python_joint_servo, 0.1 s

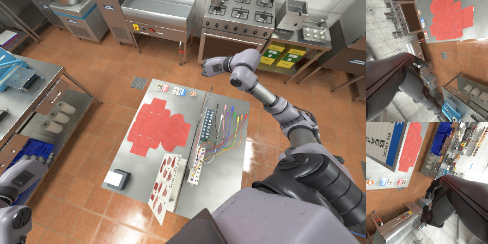R joints 4 55 123 49 -60 -73, 547 -431 573, 76 -41 -50, 28 90 -33, 8, tips 15 30 108, 22 63 109, 5 43 74, -11 40 66, -27 38 60. L joints 3 55 123 49 -59 -72, 547 430 573, 77 41 -49, -28 90 32, 71, tips 15 12 123, 26 -104 124, 5 -44 74, -11 -40 66, -27 -37 59. Torso joints 779. Base. Head -34 69. Camera 207 -32 1063, 30 -21 -93, -57 -83 0
right.servo_j([0.068, 0.956, 2.150, 0.855, -1.044, -1.274])
right.gripper.move(0.008)
right.move_thumb(0.015, 0.030, 0.108)
right.move_index(0.022, 0.063, 0.109)
right.move_middle(0.005, 0.043, 0.074)
right.move_ring(-0.011, 0.040, 0.066)
right.move_little(-0.027, 0.038, 0.060)
left.servo_j([0.057, 0.966, 2.154, 0.851, -1.024, -1.263])
left.gripper.move(0.071)
left.move_thumb(0.015, 0.012, 0.123)
left.move_index(0.026, -0.104, 0.124)
left.move_middle(0.005, -0.044, 0.074)
left.move_ring(-0.011, -0.040, 0.066)
left.move_little(-0.027, -0.037, 0.059)
torso.move(0.779)
base.move(0.000, 0.000, 0.000)
head.move(-0.601, 1.201)

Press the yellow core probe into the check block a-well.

right.servo_j([0.068, 0.963, 2.147, 0.860, -1.038, -1.274])
right.move_ring(-0.012, 0.041, 0.066)
right.move_little(-0.027, 0.038, 0.059)
left.servo_j([0.064, 0.954, 2.154, 0.846, -1.035, -1.267])
left.gripper.move(0.072)
left.move_ring(-0.011, -0.039, 0.066)
base.move(0.003, -0.007, 0.015)
